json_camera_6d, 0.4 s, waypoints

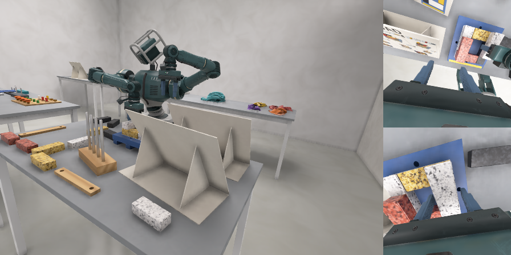R -335 -26 1092, -8 96 28, -86 -21 46, 63. L -120 -178 987, -8 96 28, -87 -21 45, 63. Base. Camera 432, 8 -95 -29
{"right": {"position": [-0.335, -0.026, 1.092], "rotation": [-0.502, 0.207, -0.840, -0.861, -0.209, 0.463], "gripper": 0.063}, "left": {"position": [-0.120, -0.178, 0.987], "rotation": [-0.492, 0.209, -0.845, -0.867, -0.206, 0.454], "gripper": 0.063}, "base": [0.000, 0.000, 0.000]}

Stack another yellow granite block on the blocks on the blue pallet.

{"right": {"position": [-0.335, -0.029, 1.090], "rotation": [-0.502, 0.208, -0.840, -0.861, -0.210, 0.463], "gripper": 0.063}, "left": {"position": [-0.120, -0.182, 0.986], "rotation": [-0.492, 0.210, -0.845, -0.867, -0.206, 0.454], "gripper": 0.063}, "base": [0.000, 0.000, 0.000]}
